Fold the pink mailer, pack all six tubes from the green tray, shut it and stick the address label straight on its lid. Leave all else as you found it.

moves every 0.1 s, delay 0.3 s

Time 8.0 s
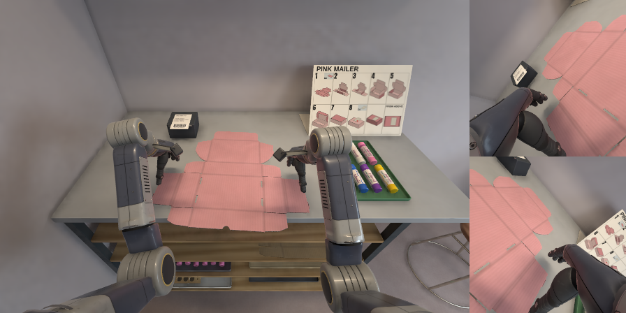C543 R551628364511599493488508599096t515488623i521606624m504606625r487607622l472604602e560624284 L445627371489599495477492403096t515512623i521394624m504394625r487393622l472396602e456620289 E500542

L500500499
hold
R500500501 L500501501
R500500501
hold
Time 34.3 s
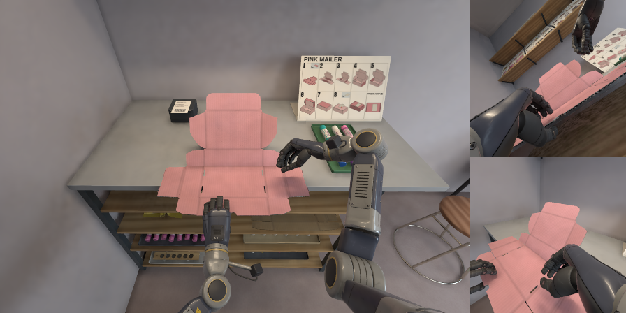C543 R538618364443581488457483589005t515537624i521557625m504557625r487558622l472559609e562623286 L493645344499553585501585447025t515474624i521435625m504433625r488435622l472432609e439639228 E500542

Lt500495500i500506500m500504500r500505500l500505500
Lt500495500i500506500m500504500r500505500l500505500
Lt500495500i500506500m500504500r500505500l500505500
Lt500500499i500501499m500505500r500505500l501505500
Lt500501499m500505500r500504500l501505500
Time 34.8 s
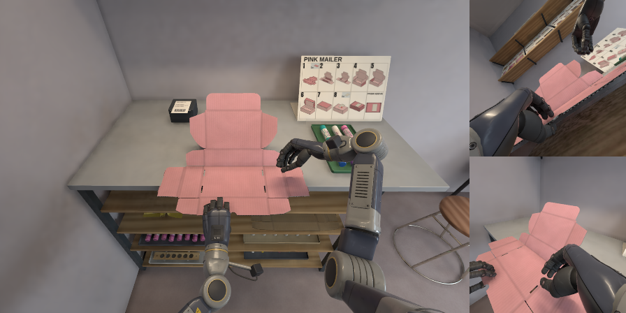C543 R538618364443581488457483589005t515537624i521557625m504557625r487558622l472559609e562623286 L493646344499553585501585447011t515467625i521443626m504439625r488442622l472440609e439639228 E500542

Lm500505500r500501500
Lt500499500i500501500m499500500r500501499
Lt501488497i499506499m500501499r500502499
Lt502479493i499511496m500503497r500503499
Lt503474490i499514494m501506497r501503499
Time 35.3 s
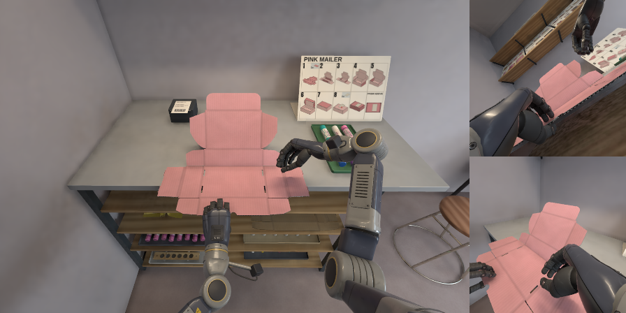C543 R538618364443581488457483589005t515537624i521557625m504557625r487558622l472559609e562623286 L493645344499553585501585447008t515468624i521444625m504445626r487447622l473447609e439639228 E500542

L499500499500500500500t502479492m500507497r501505498
Li499514494m500508497r501506497
Lm500508496
L499501500498500500500
L499496502491500500500
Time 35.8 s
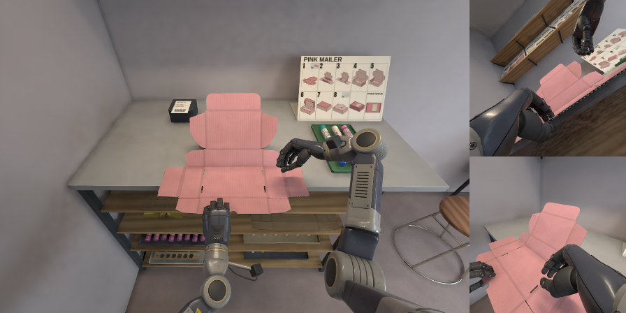C543 R538618365443581488457483589005t515537624i521557625m504557625r487558622l472559609e562623286 L493645344499552585500585448001t516461623i521446625m504444625r487447622l473448609e439639228 E500542

L499490504483499499500
L499488505481499499500
L500488505481500499500
L499491505480500499500
L500492506479500499500
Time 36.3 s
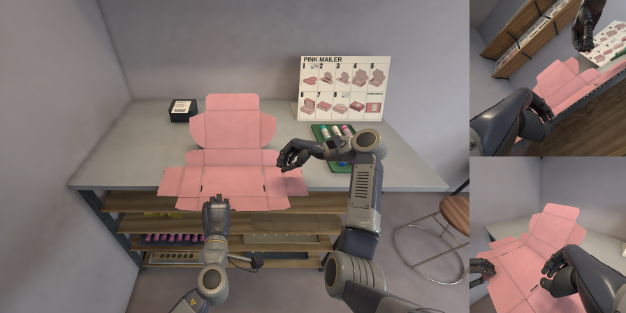C543 R538618365443581488457483589005t515537624i521557625m504557625r487558622l472559609e562623286 L492642345498565576501576435001t516461623i521446625m504445625r487447621l473448609e441639229 E500542

L500493506479500500500
L500494507480500500500
L500495507480500499500
L500495508479500499500t501482493r501504498
L500495509479500500500
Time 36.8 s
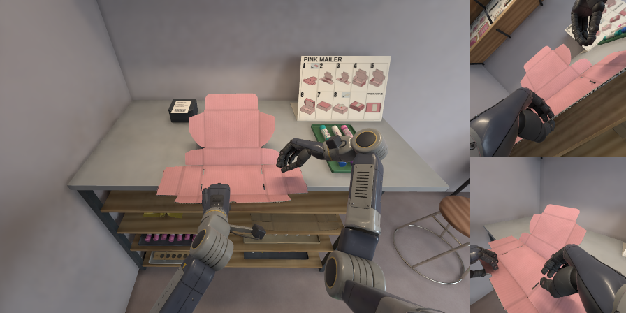C543 R538618365443581488457483589005t515537624i521557625m504557625r487558622l472559609e562623286 L492638347499587549501549413001t516461623i521446625m504445625r487447621l473448609e450640240 E500542

L499496509480500500500
L499496509480500499500
L499496509480499499500e524481537
L499497509481499500500e522478535
L499498509481500500500
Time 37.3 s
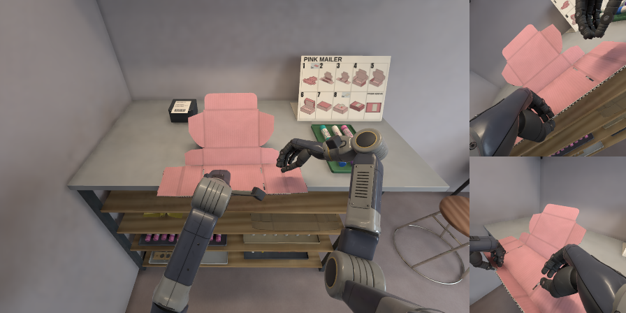C543 R538618364443581488457483589005t515537624i521557625m504557625r487558622l472559609e562623286 L492636351499599514501514401001t516462623i521446625m504445624r488448621l473448609e463636259 E500542

L499499509480500500500
L499500509480500500500
L499501509481500500500
L499501508482500500500
L499501504489499500500
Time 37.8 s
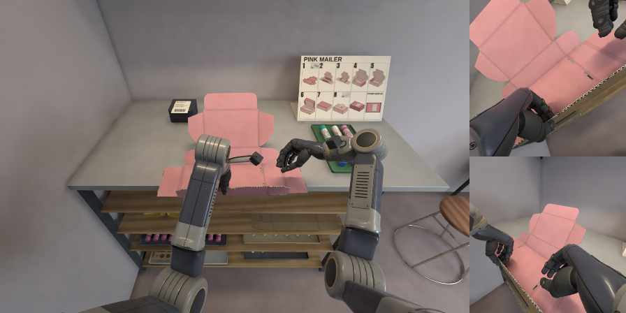C543 R538618364443581488457483589005t515537624i521557625m504557625r487558622l472559609e562623286 L492635355500597477501477403001t516462623i521446625m504446624r488448621l473448609e473624278 E500542

L499501500496499500500
Lt500482493i499514494m501506497r500502499
hold
R500500501
R502503512502503494500
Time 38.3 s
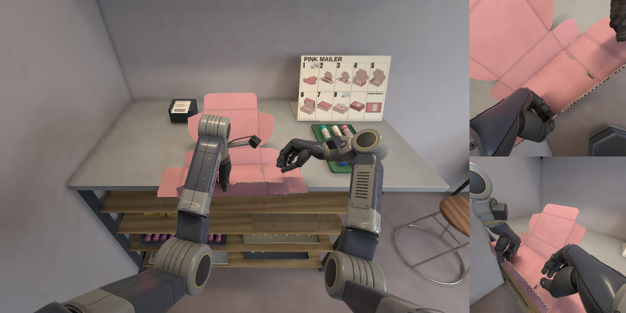C543 R538618364443581488457483589005t515537624i521557625m504557625r487558622l472559609e562623286 L492635357500591458501458409000t516462623i521446625m504446624r488448621l473448609e476614289 E500542

R505505524504507488500
R505505529504508486500
R505506529504508485500
R506506528505508485500
R506507528505508485500
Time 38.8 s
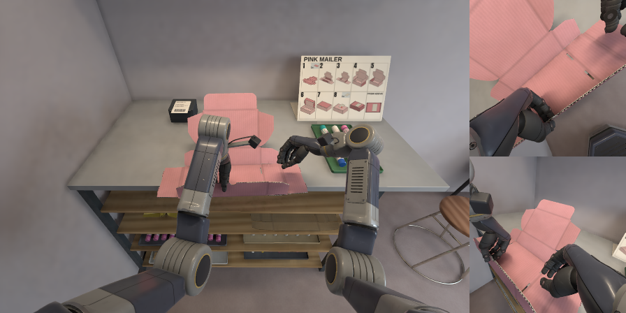C543 R540620372452587494461485591005t515537624i521557625m504557625r487558622l472559609e562622288 L492635357500591458502458409000t516462623i521447625m505446624r487448621l473448609e476614289 E500542

R506507529505508485500
R505507529505508485500
R505508529505509485500
R505510528505508486500
R503518521503505490500
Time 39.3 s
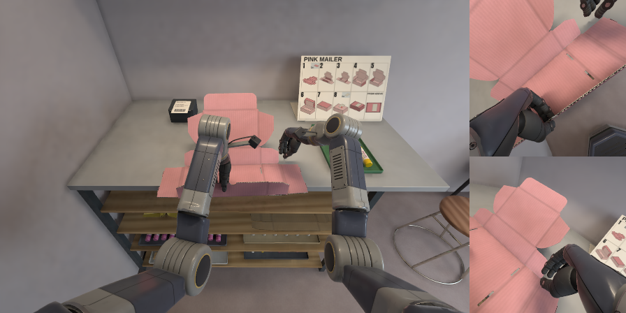C543 R545625389478597507471487595006t515537624i521557625m504557625r487558622l472559609e562616293 L492635357500591458502458409000t516462623i521447625m505446624r487448621l473448609e476614289 E500542

R502525513502503494500
R500529507
R499528503
R499521500
R499512498
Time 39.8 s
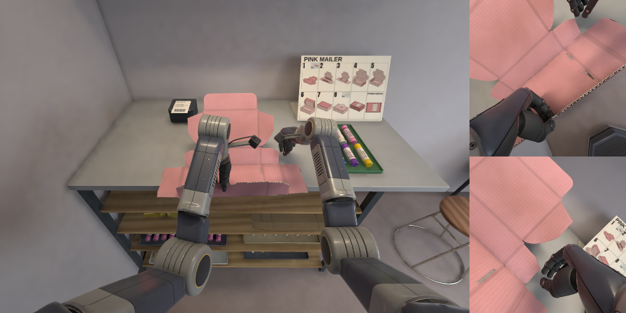C543 R548635401497599513478487597006t515537624i521557625m504557625r487558622l472559609e560613296 L492635357500591458502458409000t516462623i521447625m505446624r487448621l473448609e476614289 E500542

R499505494
R500503492 L500500500
R502502494500501500500 L500500504500499500500
R504502497 L501500508500498500500
R506502499499501500500t500496501 L503499508m500504498
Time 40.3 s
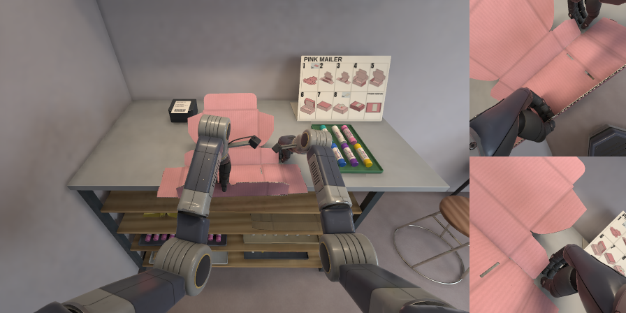C543 R547643401497599514478486596003t515539624i521557625m504557625r487558622l472559609e560616294 L492635357500591458502458409000t515462623i521447625m505446624r487448621l473448609e476614289 E500542

R508502500499502500500t499495501 L505499506
R509502500500502500500 L506499505500501500500
R508502500500502500500t498495501 L505500504500502500500
R507502500t498495502 L504500503500502499500
R506501500t498494502 L503500503
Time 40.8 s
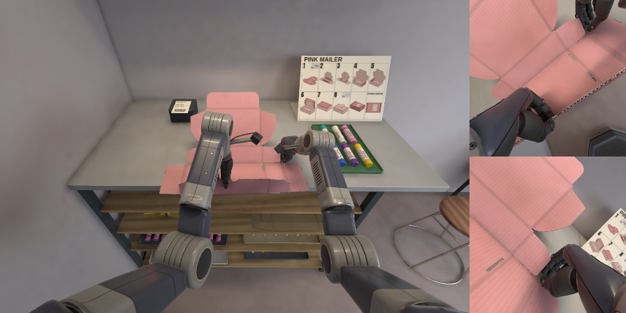C543 R550643400497599514480486597003t517539624i521557625m504557625r487558622l472559609e560616293 L494635361501591458503458409000t515462623i521448625m505447624r487448621l473448609e477611291 E500542

R504499500500501499500t497494502 L502499502499501500500
R502495501
R500485498 L500500499500500500500
R500475494500500501500t499498500
R499471490499499502500t501502499
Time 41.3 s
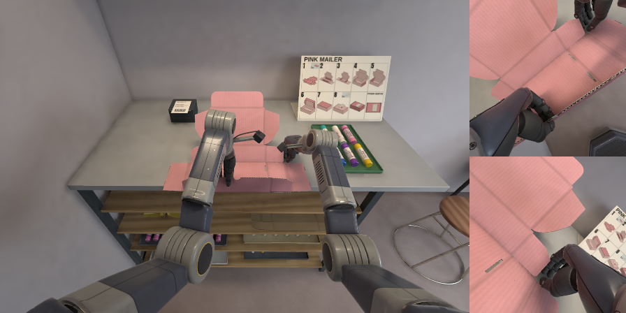C543 R553643401498599514482486597006t515536625i521557625m504557625r487558622l472559609e561616294 L496635363500591458500458409000t515462623i521448625m505447624r487448621l473448609e477609292 E500542

R497472488498499503500t501504499
R493479486495497507500
R490487484493494512500
R490490483492493515500 L499500499
R489490483491494515500
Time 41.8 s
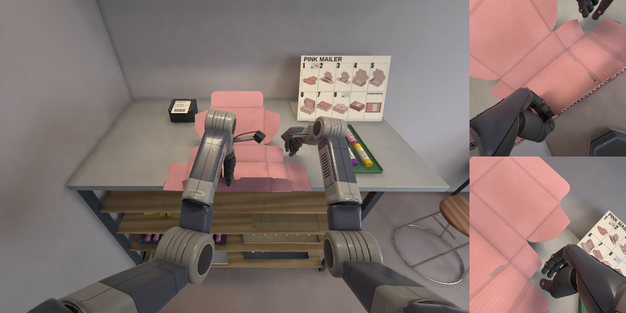C543 R552630397494599512482487598007t514535625i521557625m504557625r487558622l472559609e562614295 L496635363500591458500458409000t515462623i521448625m505447624r487448621l473448609e477609292 E500542

R489491483491494514500
R489491483492494514500 Lt502481493i499513494m500503499r501501500
R489491483492493515500
R489492484492494514500
R493495490495496508500
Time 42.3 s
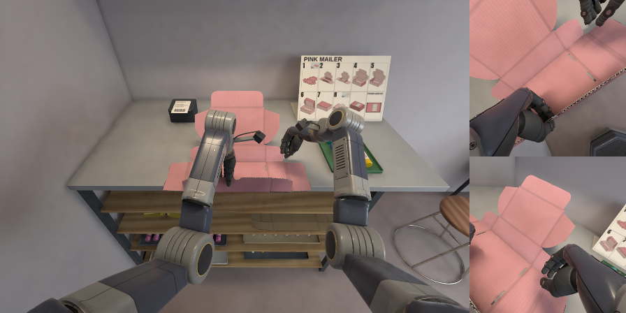C543 R545625387467594494472497596006t515537625i521557625m504557625r487558622l472559609e563612297 L496635363500591458500458409000t515462623i521448625m505447624r487448621l473448609e477609292 E500542

R497498496
hold
hold
R481505496499500505500
R464511493497500509500
R458516492496500510500
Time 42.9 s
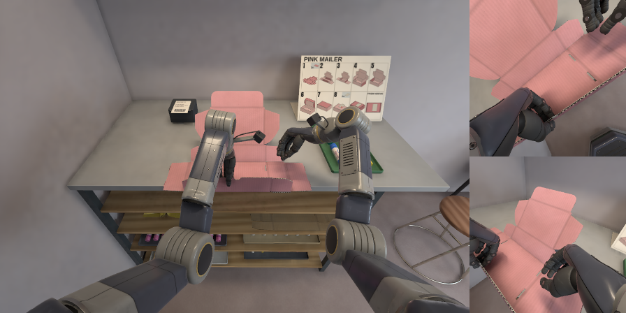C543 R541622382454587483465500594006t515537625i521557625m504557625r487558622l472559609e563610298 L496635363500591458500458409000t515462623i522448625m505447624r488448621l473448609e477609292 E500542

R462518493497500509500
R475520495498500506500
R489521497499500503500
R497522498
R499521499
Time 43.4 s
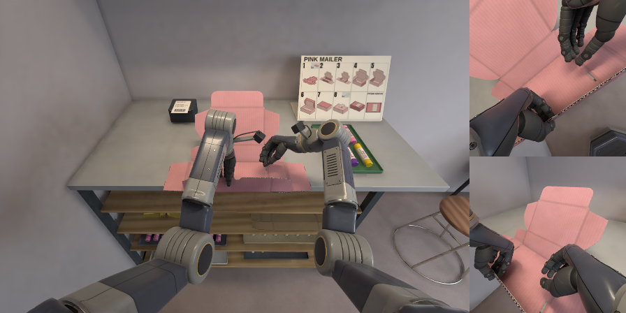C543 R525628379442579478465500594006t515537625i521557625m504557625r487558622l472559609e556616294 L496635363500591458500458409000t516462623i522448625m505447624r488448621l473448609e477609292 E500542

R499516499
R499510499
R500508498
R500511498l500501500
hold
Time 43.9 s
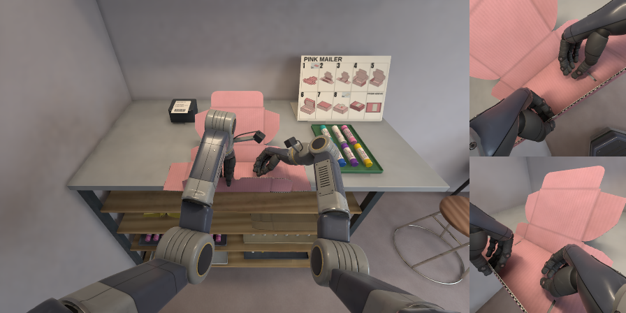C543 R522639379440577478465500594006t515537625i521557625m504557625r487557621l472559609e555619291 L496635363500591458500458409000t516462623i522448625m505447624r488448621l473448609e477609292 E500542

Rr499503502l499502501
Rr499504502
Rl498503501
Rr498505503 L499499500500500500500t501486495i498511495m500502499
Rr498506503l497503500 L498499499504505499500t500495499i499504499m500501500r500501500
L496498497509510499500t500501500i500499500m500499500r500499500l500499500
R501510497r498507504l496503501 L495498497511511499500t500502500i501498500m500498500r500497500l500497500
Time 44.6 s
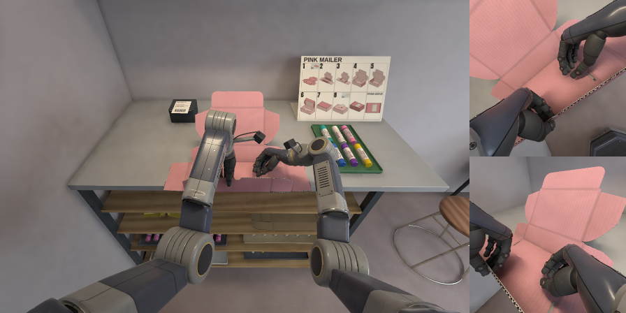C543 R522640380440577479465498594006t515537625i521557625m504557625r488555620l474558609e555619292 L496635363500591459500459409000t516462623i522447625m505447624r488448621l473448609e477609293 E500542

L495498498512511498500t499503500i501497500m500496500r500495500l500496500
Rr497507504 L495499500511511498500t499503499i501496500m500495500r500495500l500495500
L496501501509510499500t499511500i500486501m500487501r500485500l500487500
Rr497508503 L498505505506506499500t498521499i499479500m500481501r500482501l500478500
Rr497508504 L500509509t498532498i499475500m500478501r500478501l500475501
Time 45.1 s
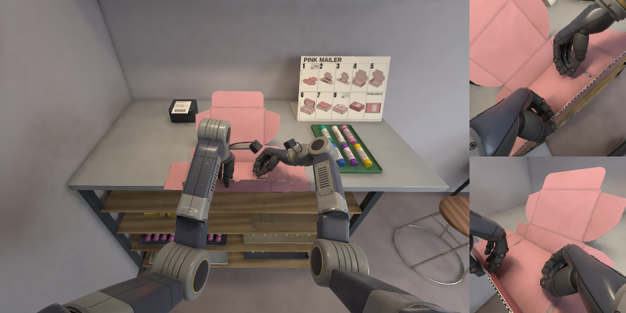C543 R522640380440577479465498594006t515537625i521557625m504557625r488556621l473560609e555619292 L494634363496597474485474405006t517466624i522445625m505445624r488446621l473445609e474617287 E500542

Rl497501500 L500511511t498530497i499479500m500479500r499478500l500477499
Rr498509504 L500510510t499523496r500486500
Rl497501500 L500509508t501512498r500492500
Rr498510504l496501500 L500510506t501502500r500497500
Rl496500500 L500510504t500495501l500499500
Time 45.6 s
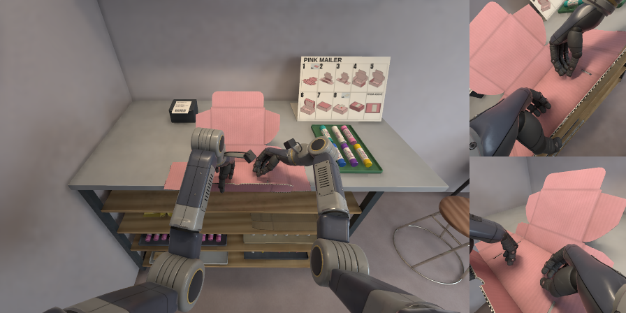C543 R522640380440577479465498594006t515537625i521557625m504557625r487555621l473560609e555619292 L493638366496599484475483405066t515500623i521418626m505419625r488420622l472416610e472620285 E500542

Rr497511504 L500510502t498491502
Rl497499500 L500510501t498489502
L500511500t498491502i500501500m499501500r500503500l500503501
Rr497511504 L500511500t499488503i500502500m499502500r500506500l500506500
Rr498511504 L500511499t500488502i500504500m500504500r500507500l500507500
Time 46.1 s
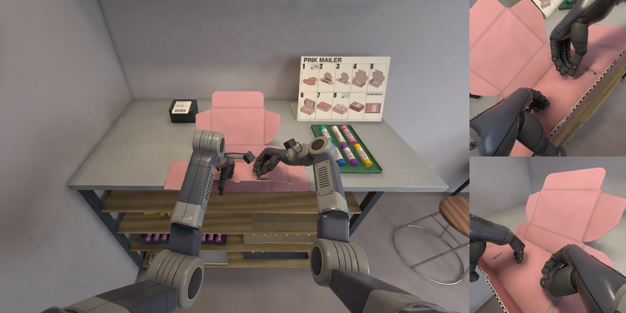C543 R522640380440577479465498594006t515537625i521557625m504557625r488556621l472560609e555619293 L493641369496599484475483405080t517508621i521413626m505412625r488411622l472409609e472620286 E500542

Rl497499501 Lt500487501i500505500m500505500r500506500l500506500
Rr498512504l497498501 Lt501489500i500505500r500504500
Lt500491500i500506500m500505500r500504500l500503500
Rt500499500i500501500r497513504 Lt500494500i500506500m500504500r500505500l500504500
R500504498t500491500i500509500m500509500r498521503l497506500 Lt500497500i500505500
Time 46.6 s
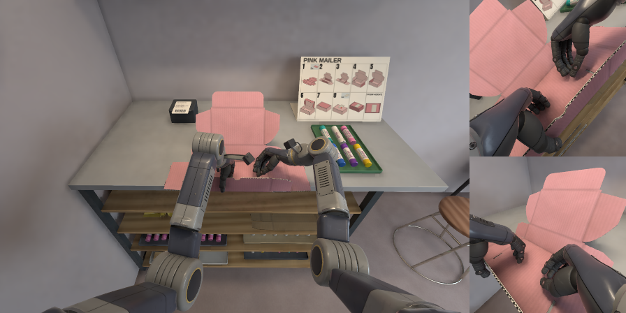C543 R522640380440577479465498594006t515537625i521557625m504557625r488556621l472560609e555619293 L493642371497599486475486404062t515493625i521416625m504416625r488418622l472417609e471620286 E500542

R501494498497501500500t500483500i500517500m500517500r497534501l501517499 Lt500498500m500501500
R507480501497503498500t500476500i500524500m500523500r496540498l503523499 Lt500499500i500504500m500499500
R515467505498506494500t500473499i500526500m500524500r500531495l503529497 Lt500499500i500502500
R522462508498509490500t500472499i500527500m500525500r502517498l500526495 Lt500499500i500501501
R525464510497510488500t501476499i500522500m500526500r503511500l498521493
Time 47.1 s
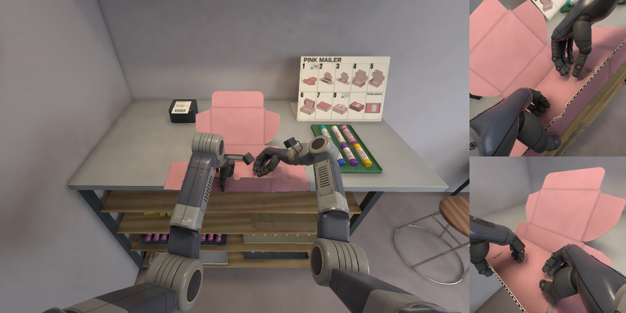C543 R522639380440577479466500594021t515529625i521565625m504565625r486573624l471565610e555619293 L493642370497599487475486404057t515491624i521418625m504421625r488424622l472422609e471621285 E500542

R530472515496510487500t501483498r502505502 Lt500499500
R534482522495510488500i500507499r501502501
R536493527494510488500
R535501530494509489500 Lt500499500
R524510525494507491500
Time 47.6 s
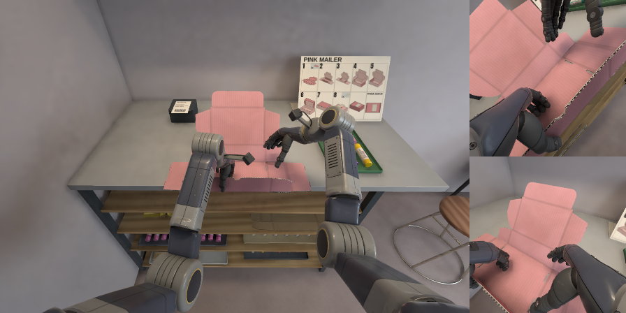C543 R535622385453586483482509598096t515490624i521603625m504604626r487607621l473602603e559610300 L493642370497599487475486404059t515493624i521417625m504420625r488424622l472422609e471621285 E500542

R507520517495504494500 Lt500499500
R494526511496502497500 Li500501500
R487528507497501499500
R487520497
R491507485500500500500
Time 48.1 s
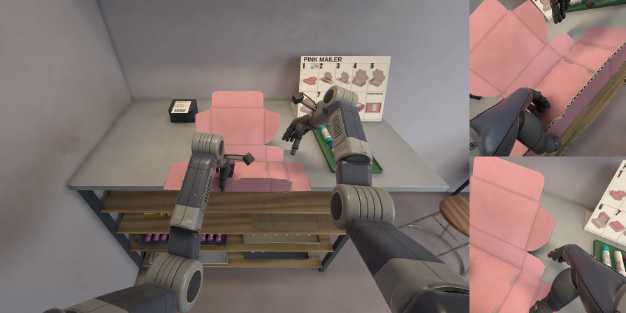C543 R550624398465591478499523597096t515488623i521604625m504606625r487607622l472604602e563592309 L493642370497599487475487404059t515493624i521418625m504420625r488424622l472422609e471621284 E500542

R494500477
R494498475499500500500
R494499475
R493500475498499500500
R492500475i500501500
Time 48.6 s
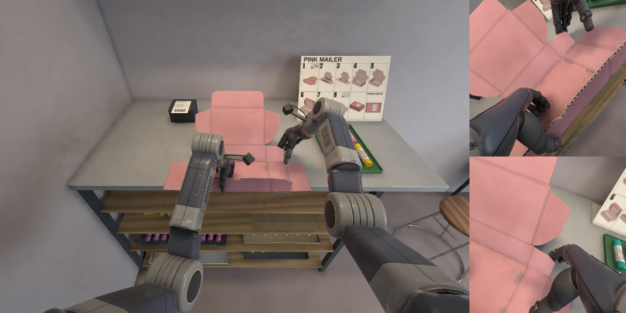C543 R545632394466591476500525597096t516488623i521605625m504606625r487607622l472604602e561599306 L493642370497599487475486404059t515494624i521418625m504420625r488424622l472422609e471621284 E500542

R491499476
R490501477501499500500
R490502478504499500500
R493504483508500500500i501498501
R496507489513500500500i501497501
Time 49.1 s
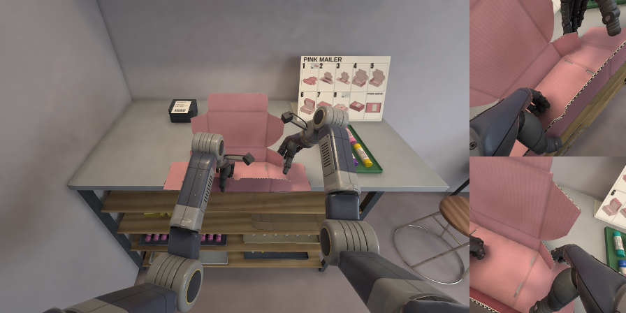C543 R542631381466591475500527596096t516488623i521607624m504606625r487607622l472604602e559611299 L493642370497599487475486404060t515494624i521418625m504420625r488424622l472422609e471621284 E500542

R498509492516499500500
R500509492516499500500i501496501
R500506494512500500500i501497501
hold
hold
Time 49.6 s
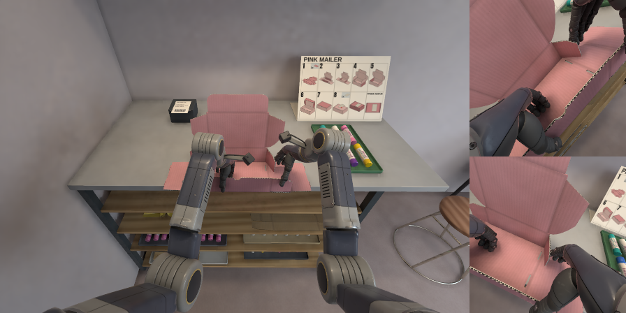C543 R539634374466594493500507600096t515487623i521607624m504606625r487607622l472604602e558625285 L493642370497599487475486404060t515494624i521418625m504420625r488424622l472422609e471621284 E500542

hold
hold
hold
R499501500
Ri500500499
